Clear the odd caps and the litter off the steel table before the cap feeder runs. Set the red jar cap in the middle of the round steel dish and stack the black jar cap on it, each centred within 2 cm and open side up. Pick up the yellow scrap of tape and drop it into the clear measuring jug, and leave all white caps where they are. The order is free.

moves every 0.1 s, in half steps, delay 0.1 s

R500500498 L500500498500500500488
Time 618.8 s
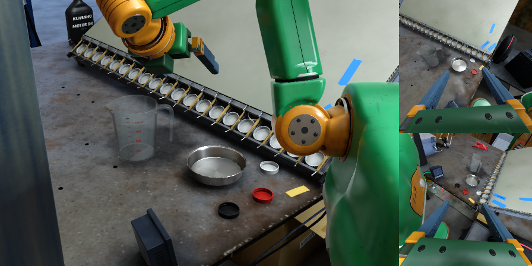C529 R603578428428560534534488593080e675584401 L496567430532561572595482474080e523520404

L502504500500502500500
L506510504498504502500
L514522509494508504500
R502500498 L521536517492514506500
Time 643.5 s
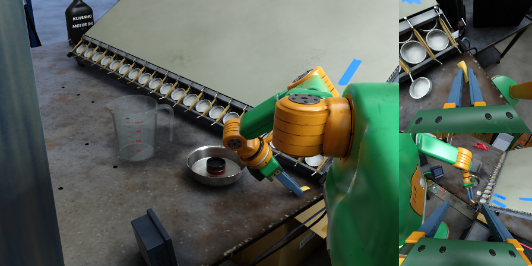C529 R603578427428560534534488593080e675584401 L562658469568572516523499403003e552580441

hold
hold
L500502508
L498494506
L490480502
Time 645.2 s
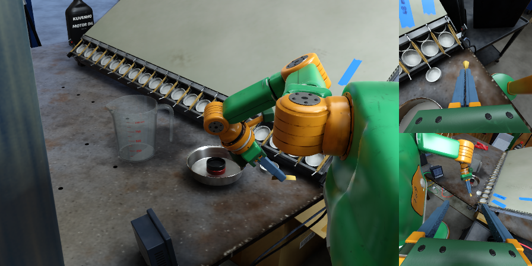C529 R603578428428560534534488593080e676584401 L551647467568572516524500403002e548575442

L475488523502482500500e480488505
L459480538502470500500
L442472552502458500500
L428464565502448498500
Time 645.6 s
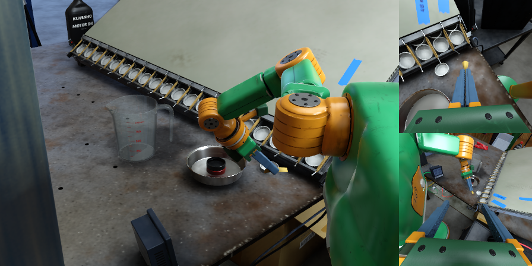C529 R603578428428560534534488593080e676584401 L545645473565572525536500407002e545572443

L419458573502440498500
L417456573502438500500
L413454569502438500500
L410452564504436500500
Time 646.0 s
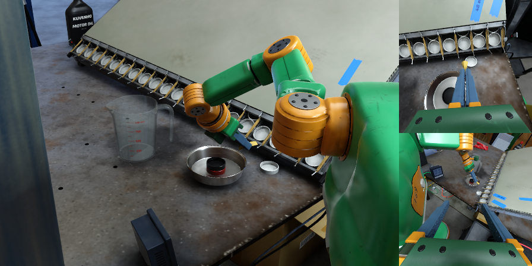C529 R603578428428560534534488593080e676584401 L529636488550572549570500429002e539567444

L408450560504436500500
L406448552504436500500
L401444540502434502500
L401440526502434502500e502470494
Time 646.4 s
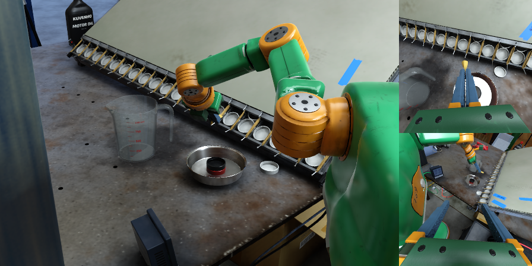C529 R603578428428560534534488593080e676584401 L510626502523571566594500467002e537561443

L396440514504434500500e500470492
L392446504504434500500
L388462504502434502500
L384480511502432502500
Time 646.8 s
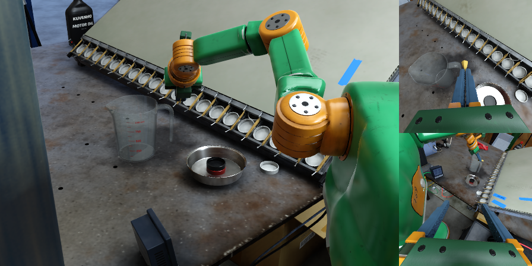C529 R603578428428560534534488593080e676584401 L488614506490571570599500514002e536556442

L393496518502436502500
L411508524504446502500
L435512521504462504500
L459510514504476504500
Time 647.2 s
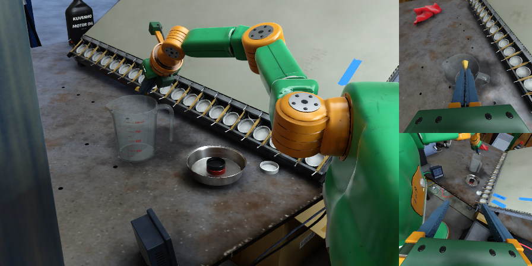C529 R603578428428560534534488593080e676584401 L468613510463571560585500553002e527563443

L480506505502486502500
hold
hold
hold
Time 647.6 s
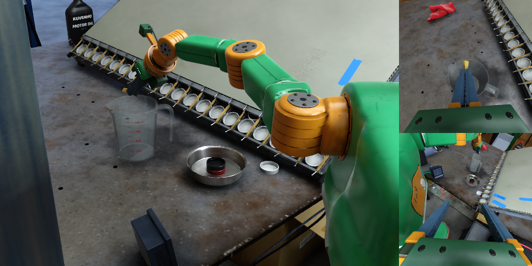C529 R603578428428560534534488593080e676584401 L459615513453570554575500566002e521569442

hold
hold
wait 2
L504498494
hold
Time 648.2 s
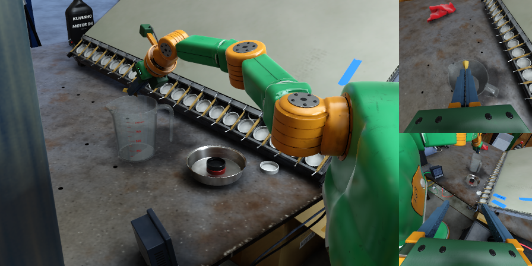C529 R603578428428560534534488593080e676584401 L460615513453570554575500566002e521569442

hold
hold
L502506498
L502514498
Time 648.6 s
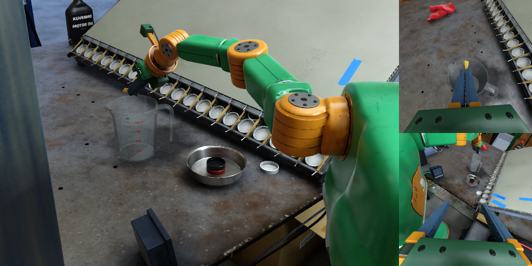C529 R603578428428560534534488593080e676584401 L460615513453570554575500566002e522569442

L502528500
L502538502
L502544502
L502542500
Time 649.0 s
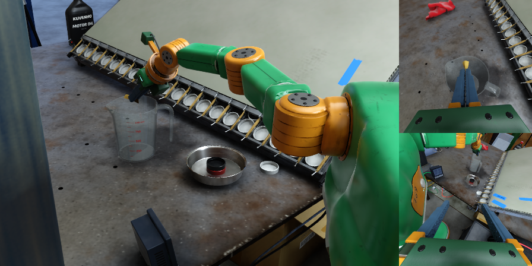C529 R603578428428560534534488593080e676584401 L460621514452570554575500566002e521572442

L502532500
L502518498502500500535
L504506496
hold
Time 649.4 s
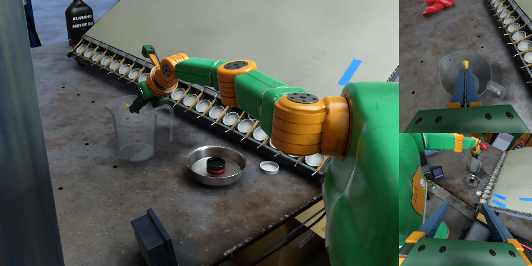C529 R603578428428560534534488593080e676584401 L460628515452569554575500566012e518577441

hold
hold
L502492494
L504482492
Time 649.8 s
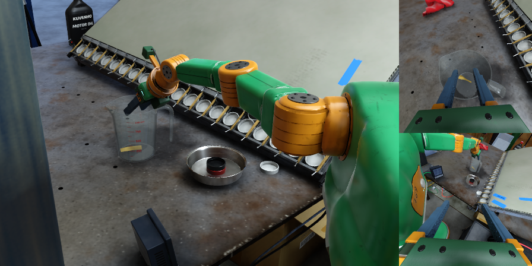C529 R603578428428560534534488593080e676584401 L460628514452569554575500566037e518577441

L510466488
L517450481500500500533
L525436473
L529426465
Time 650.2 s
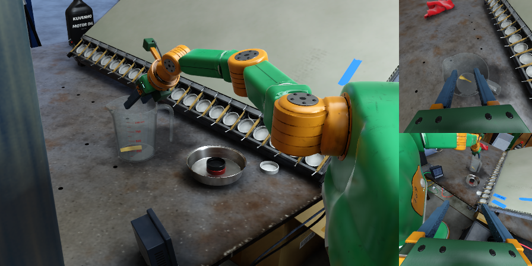C529 R603578428428560534534488593080e676584401 L462621513453569555575500566051e525571443

L530422461
L530426461
L527436465
L521450473
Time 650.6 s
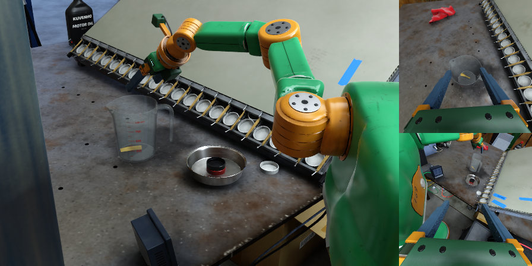C529 R603578428428560534534488593080e676584401 L468605506453569555576500566070e537558442

L515466481
L508480488
L504492492
hold
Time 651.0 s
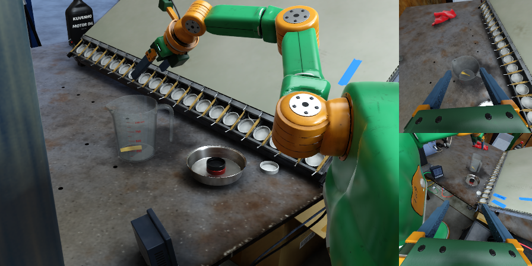C529 R603578428428560534534488593080e676584401 L472597502452569555575500566070e542553441

hold
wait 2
L498498498
hold
hold
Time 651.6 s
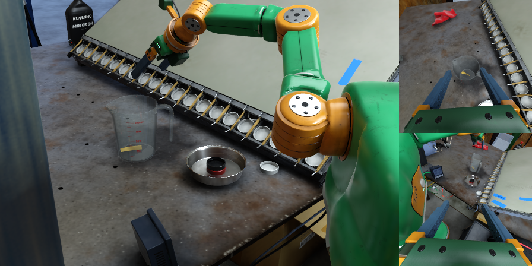C529 R603578428428560534534488593080e676584401 L472596502452569554575500566070e542553440

L500500498
hold
hold
hold
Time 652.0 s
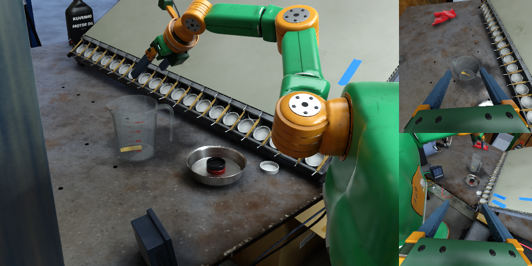C529 R603578428428560534534488593080e676584401 L472596502452569554575500566070e542553441

hold
hold
hold
hold
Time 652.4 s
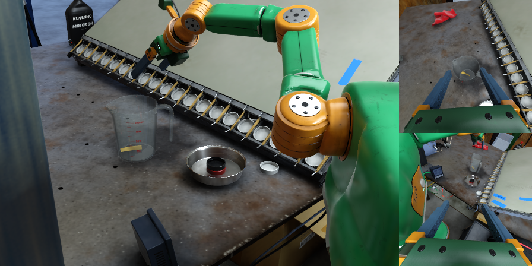C529 R603578428428560534534488593080e676584401 L472596502452569554575500566070e542553441

done
